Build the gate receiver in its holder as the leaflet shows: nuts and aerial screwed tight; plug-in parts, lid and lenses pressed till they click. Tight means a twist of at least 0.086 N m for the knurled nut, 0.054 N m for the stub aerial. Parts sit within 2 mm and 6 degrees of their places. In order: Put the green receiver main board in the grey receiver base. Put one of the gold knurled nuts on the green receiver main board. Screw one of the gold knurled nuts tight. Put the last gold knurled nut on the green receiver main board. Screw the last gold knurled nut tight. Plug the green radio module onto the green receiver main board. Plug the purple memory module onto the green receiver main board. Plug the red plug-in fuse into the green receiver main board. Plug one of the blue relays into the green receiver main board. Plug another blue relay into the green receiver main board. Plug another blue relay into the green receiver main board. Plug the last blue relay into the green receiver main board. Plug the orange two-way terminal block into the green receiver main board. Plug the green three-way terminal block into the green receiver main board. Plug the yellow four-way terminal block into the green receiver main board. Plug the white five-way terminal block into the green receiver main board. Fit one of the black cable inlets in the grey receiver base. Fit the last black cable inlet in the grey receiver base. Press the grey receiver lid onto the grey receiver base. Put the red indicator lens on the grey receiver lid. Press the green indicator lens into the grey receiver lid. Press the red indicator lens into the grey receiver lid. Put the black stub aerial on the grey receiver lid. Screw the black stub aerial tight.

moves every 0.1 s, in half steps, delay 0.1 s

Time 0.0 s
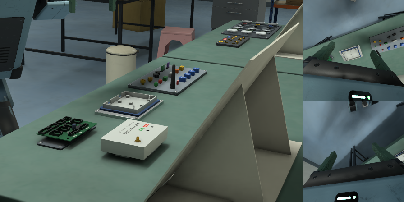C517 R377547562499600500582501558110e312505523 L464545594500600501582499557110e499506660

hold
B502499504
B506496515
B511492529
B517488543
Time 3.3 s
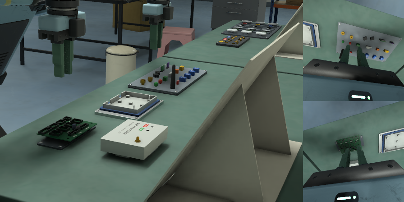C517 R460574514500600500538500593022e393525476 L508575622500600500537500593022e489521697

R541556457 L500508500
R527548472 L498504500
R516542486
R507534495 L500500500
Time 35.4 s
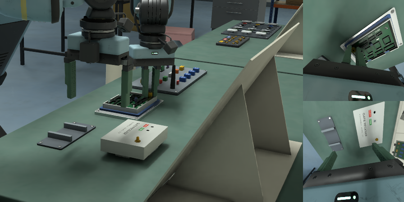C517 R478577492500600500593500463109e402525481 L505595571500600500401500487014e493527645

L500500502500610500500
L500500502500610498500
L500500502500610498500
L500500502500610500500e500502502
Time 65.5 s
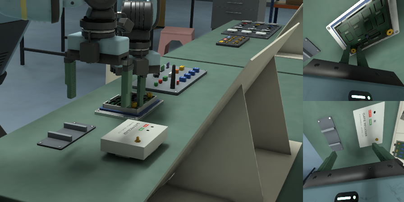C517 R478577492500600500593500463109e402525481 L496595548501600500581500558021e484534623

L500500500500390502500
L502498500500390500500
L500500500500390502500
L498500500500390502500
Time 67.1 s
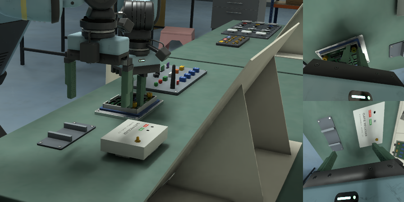C517 R478577492500600500593500463109e402525481 L496595548500600500432500427021e483528622

L500498500500390500500
L502498500500390502500
L502500500500392502500
L500500500500392500500
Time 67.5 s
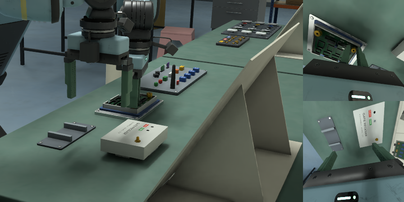C517 R478577492500600500593500463109e402525481 L496594548500600500508500400021e483527622

L500500500500390500500e496482497
L498500500500390502500
L500500500500390502500
L500500500500390500500
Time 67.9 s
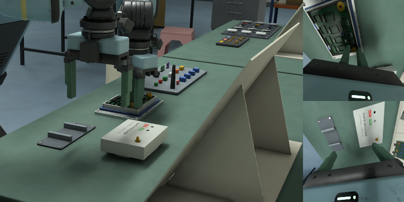C517 R478577492500600500593500463109e402525481 L496594548500600500580500440021e482523621

L500500500500398500479
L500500500500438500500
L500500500500478502500
hold
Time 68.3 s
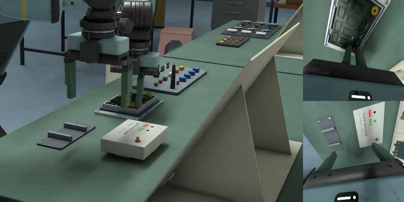C517 R478577492500600500593500463109e402525481 L496594548500600500599500484013e481522621

L500500500500508500500
L500500500500548498500
L500500500500588500500
L500500500500606500500
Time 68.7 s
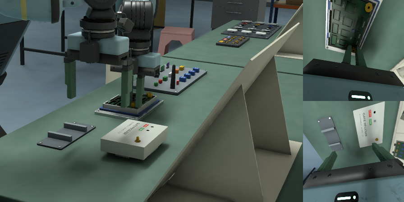C517 R478577492500600500593500463109e402525481 L496594548500600500588500452013e482523621

L500500500500610498500
L500500500500610498500
L500500500500610498500
L500500500500610498500
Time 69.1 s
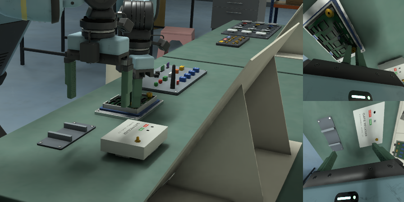C517 R478577492500600500593500463109e402525481 L496594548500600500523500403013e482526622

L500500500500610500500
L500500500498610500500
L500500500498610498500e503500508
L500502500498610498500
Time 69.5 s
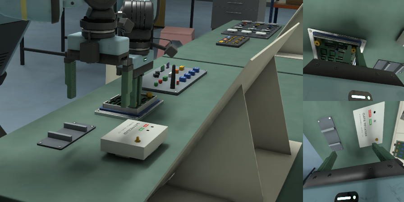C517 R478577492500600500593500463109e402525481 L496594548500600500443500418013e483528622

L500502500500610500500
L500502502500610500500
L500500502500610500500
L500500502500610500500
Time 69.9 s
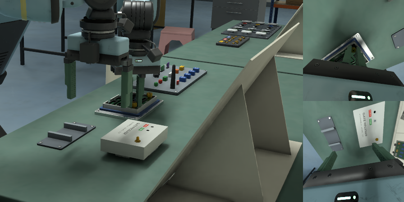C517 R478577492500600500593500463109e402525481 L496594548500600500401500487013e483530623

L500500502500610500500
L500500502500610498500
L500500502500610498500
L500500502500610500500
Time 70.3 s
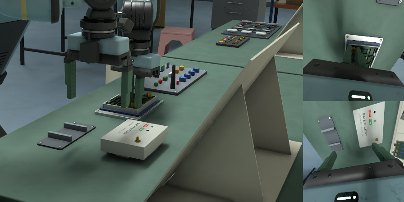C517 R478577492500600500593500463109e402525481 L496594548500600500424500565013e484532623

L500500502500610500500
L500500502500610498500
L502500502500610498500
L502502502500610498500
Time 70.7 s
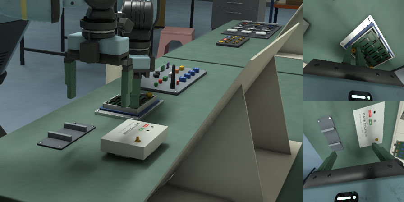C517 R478577492500600500593500463109e402525481 L496594548500600500498500600013e484533623

L502502502500610498500
L502502502500610500500
L502500502500610500500
L500500500500610498500
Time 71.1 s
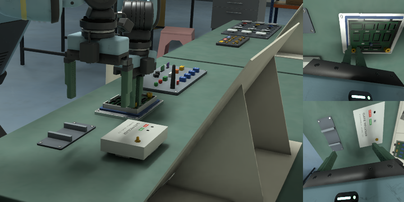C517 R478577492500600500593500463109e402525481 L496594548500600500573500568013e484534623

L500500500500602498500
L500500500500564500500
L500500500500522500500
hold
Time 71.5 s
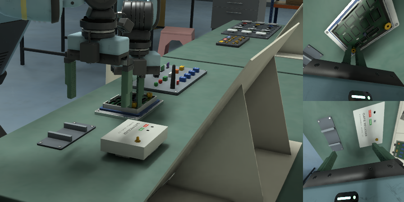C517 R478577492500600500593500463109e402525481 L496595548500600501597500526013e484535623

hold
L500500500498500500510
L500500500498500500508
hold
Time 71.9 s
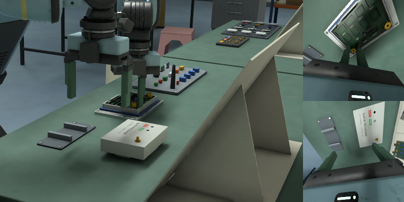C517 R478577492500600500593500463109e402525481 L496595548500600500597500526021e484535623

L500500500
L500500500500492500500
L500500500500454500500e500490500
L500500500500412502500
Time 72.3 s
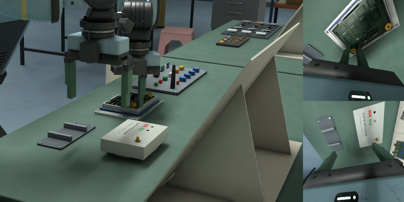C517 R478577492500600500593500463109e402525481 L496595548500600500592500540021e484534623

L500498500500394502500
L502498500500390500500
L500500500500390500500
L500500500500390502500
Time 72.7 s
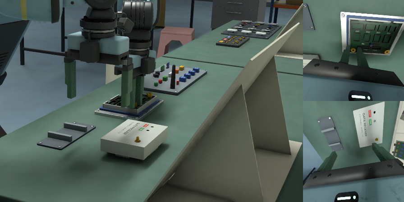C517 R478577492500600500593500463109e402525481 L496594548500600500533500594021e484533623

L500500500500390502500
L500500500500390502500
L498500500500390502500e500492498
L500500500500390500500
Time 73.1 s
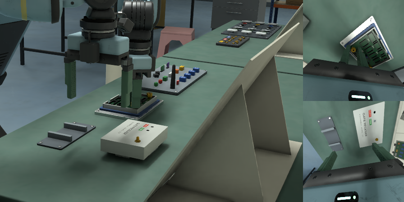C517 R478577492500600500593500463109e402525481 L496594548500600500452500588021e484532623

L500500500500390500500
L500500500500390500500
L500500500500390502500
L500500500500390502500e498490498
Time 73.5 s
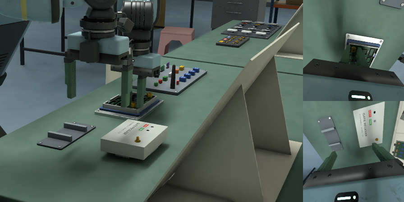C517 R478577492500600500593500463109e402525481 L496594548500600500403500523021e484531623

L500500500500390500500
L500500500500390500500
L500502500500390502500
L500500500500390502500
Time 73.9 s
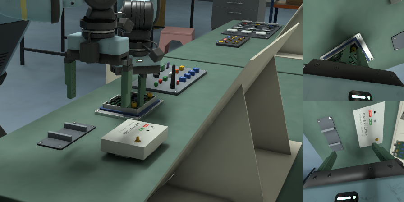C517 R478577492500600500593500463109e402525481 L496595548500600500418500443021e483529623

L500500500500390500500
L500498500500390500500e498486496
L500498500500390500500
L500500500500390502500
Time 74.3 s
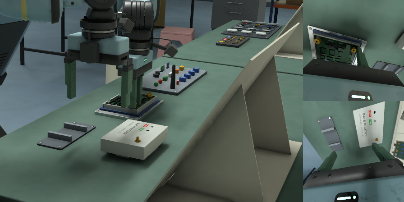C517 R478577492500600500593500463109e402525481 L496594548500600500487500401021e483527622

L500500500500390502500
L500500500500390500500
L500500500500390500500e496484497
L500500500500390502500
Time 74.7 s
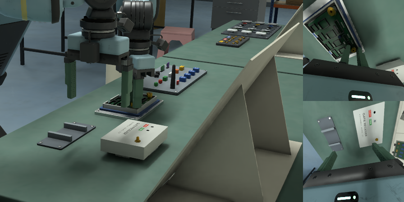C517 R478577492500600500593500463109e402525481 L496595548500600500565500424021e482525622

L500500500500390502500
L500502500500398502479
L500500500500436500500
hold
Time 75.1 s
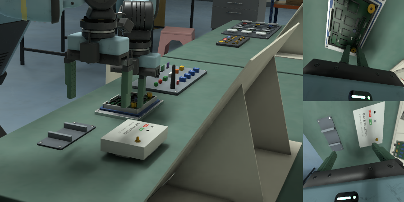C517 R478577492500600500593500463109e402525481 L496595548500600500599500483014e481523621

hold
L500500500500508500500
L500500500500546500500
L500500500500588500500
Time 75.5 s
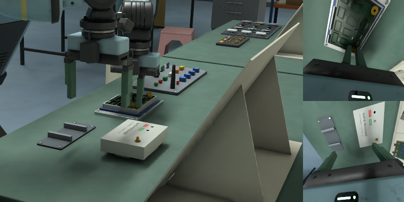C517 R478577492500600500593500463109e402525481 L496595548500600500595500470014e482523621

L500500500500606498500
L500500500500610498500
L500500500500610500500
L500500500500610498500
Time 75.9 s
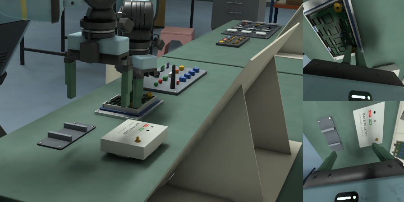C517 R478577492500600500593500463109e402525481 L496595548500600500543500410014e483526622

L500500500500610498500
L500500500500610498500
L500500500500610500500e500502504
L500500500500610500500
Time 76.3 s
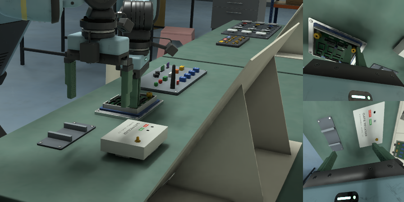C517 R478577492500600500593500463109e402525481 L496594548500600500461500408014e483528622

L500502500498610500500
L500500502498610500500
L500500502498610498500
L500500502500610498500
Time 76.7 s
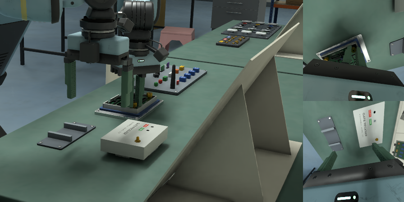C517 R478577492500600500593500463109e402525481 L496594548500600500406500467014e484530623

L500500502500610498500
L500500502500610498500
L500500502500610500500
L500500502502610498500
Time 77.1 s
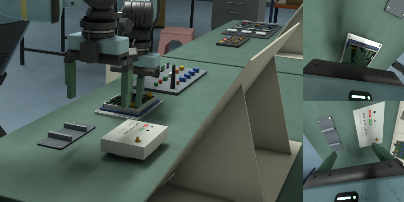C517 R478577492500600500593500463109e402525481 L496594548499600500412500548014e484532623

L500500502500610498500
L502500502500610498500
L502502502500610498500
L502502502500610498500
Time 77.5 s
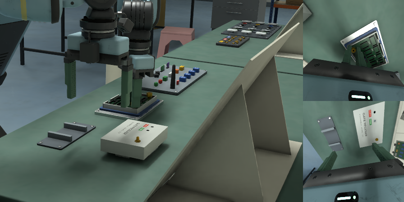C517 R478577492500600500593500463109e402525481 L496595548500600500477500597014e484533623

L502500502500610500500e500500500
L502500502500610498500
L502500502500610498500
L502500500500610498500
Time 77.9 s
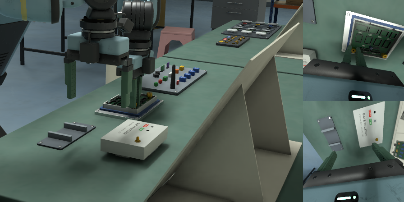C517 R478577492500600500593500463109e402525481 L496595548500600500557500582014e484534623

L502500500500610498500
L500500500500602498500
L500500502500564498500
L500500500500522500500
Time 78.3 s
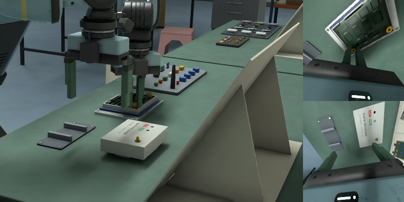C517 R478577492500600500593500463109e402525481 L496595548500600500596500527014e484535623

hold
L500500500500500500500
L500500500500500500510
L500500500500500500507
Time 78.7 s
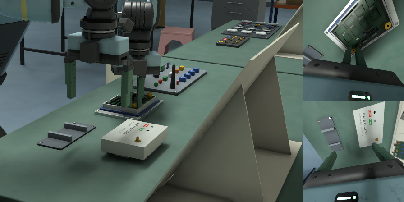C517 R478577492500600500593500463109e402525481 L496595548500600500597500526016e484535623

hold
hold
L500500500500492500500
L500500500500454500500
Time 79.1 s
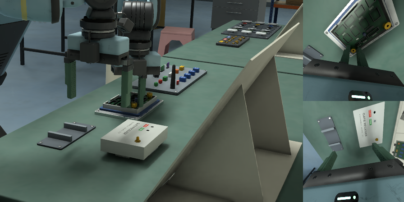C517 R478577492500600500593500463109e402525481 L496595548500600500596500528021e484535623

L500500500500412500500
L500500500500394500500e500492498
L500500500500390500500
L500500500500390502500
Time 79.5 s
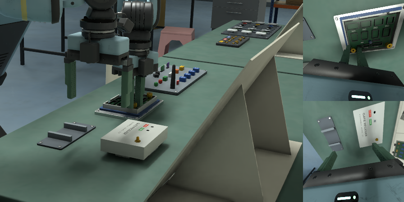C517 R478577492500600500593500463109e402525481 L496595548500600501552499585021e484534623

L500498500500390502500
L500500500500390500500
L500500500500390500500
L500500500500390502500e498488500
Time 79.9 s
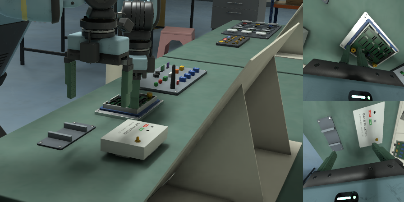C517 R478577492500600500593500463109e402525481 L496595548500600500472500596021e484533623

L500500500500390502500
L500500500500390500500
L500500500500390500500
L500498500500390500500
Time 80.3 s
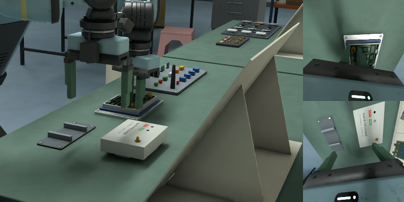C517 R478577492500600500593500463109e402525481 L496595548500600500410500543021e484531623

L500500500500390500500
L500500500500390500500
L500500500500390502500
L500500500500390502500
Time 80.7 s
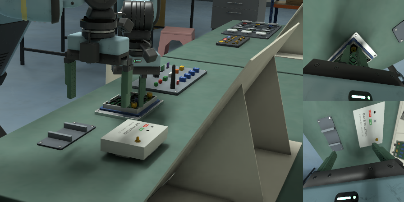C517 R478577492500600500593500463109e402525481 L496595548500600500408500462021e484530623

L500500500500390500500e498488500
L498500500500390500500
L500500500500390500500
L500500500500390502500
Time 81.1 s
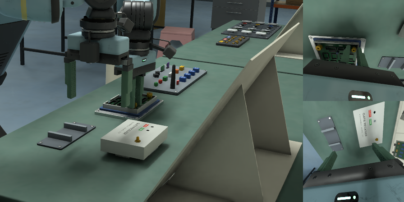C517 R478577492500600500593500463109e402525481 L496595548500600500467500406021e483528622

L500500500500390502500
L500500500500390500500e495482493
L500500500500390500500
L500498500500390502500
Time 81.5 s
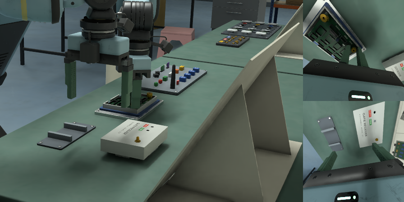C517 R478577492500600500593500463109e402525481 L496595548500600500548500412021e482525622

L502498500500390502500
L500500500500390500500
L500502500500398500479
L498500500500436502500
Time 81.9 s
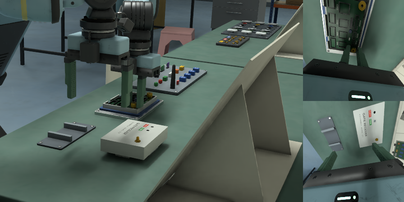C517 R478577492500600500593500463109e402525481 L496595548501600500597499474014e482523621

L500500500
L500500500500496500500
L500500500500508500500
L500500500500548500500
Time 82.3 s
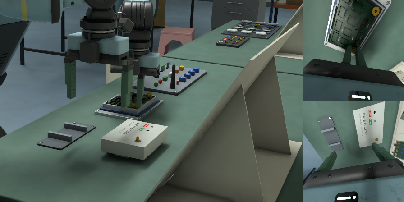C517 R478577492500600500593500463109e402525481 L496595548500600500598500482014e481523621

L500500500500588500500
L500500500500606498500
L500500500500610498500
L500500500500610500500
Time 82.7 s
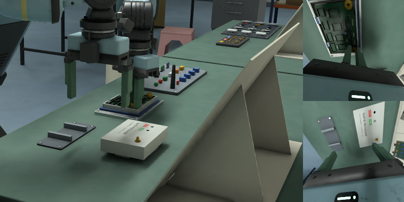C517 R478577492500600500593500463109e402525481 L496595548500600500560500420014e482525622

L500500500500610500500
L500500500500610498500
L500500502500610498500
L500500502500610498500
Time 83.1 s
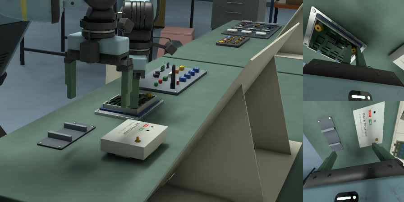C517 R478577492500600500593500463109e402525481 L496595548500600500481500402014e483528622

L500500500500610498500e500500502
L500502500500610500500
L500502500500610500500
L500500502500610500500
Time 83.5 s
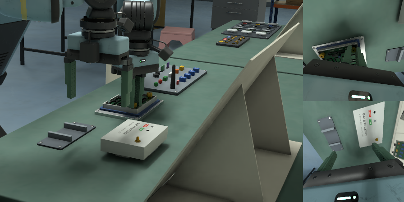C517 R478577492500600500593500463109e402525481 L496595548500600500414500448014e483529622

L500500502498610498500
L500500502498610498500
L500500502500610498500
L500500502502610498500
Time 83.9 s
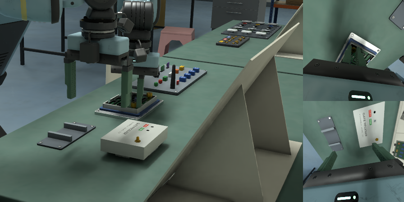C517 R478577492500600500593500463109e402525481 L496595548500600500404500529014e484531623

L500500502500610498500
L500500502500610498500
L502502502500610498500
L502502502500610498500
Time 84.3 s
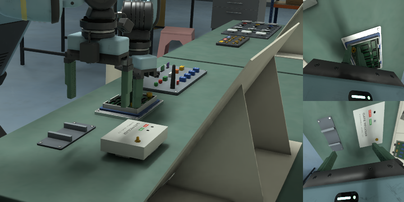C517 R478577492500600500593500463109e402525481 L496595548500600500457500590014e484533623

L502502502500610498500
L502500502500610498500
L502500502500610498500
L502500502500610498500
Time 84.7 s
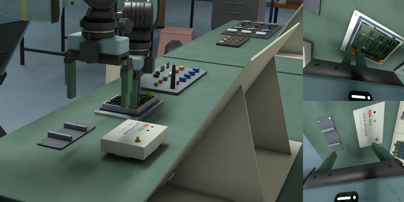C517 R478577492500600500593500463109e402525481 L496595548500600500539500592014e484534623

L500502502500610498500e500496500
L500502500500610498500
L502500500500602498500
L500500500502564500500
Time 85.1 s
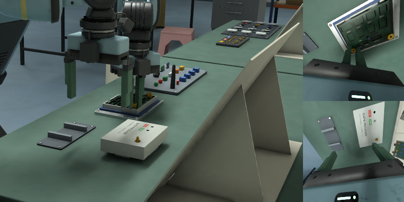C517 R478577492500600500593500463109e402525481 L496595548500600500594500535014e484534623

hold
L500500500500504498500
hold
L500500500500500500500
